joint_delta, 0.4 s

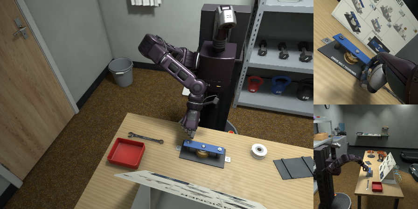R joints 135 24 -124 115 -97 60 -87, 487 -33 55, 0 0 -100, 100 -4 0, 3, tips 15 27 90, 16 49 91, 5 38 53, -9 36 47, -18 35 43. Torso joints 462. Base. Camera 1013 40 771, -65 -27 -71, -32 95 -8

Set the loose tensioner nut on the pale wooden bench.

R498480490611427498633497t500504499i501496498m500500500r500500500l500500500 B500500500
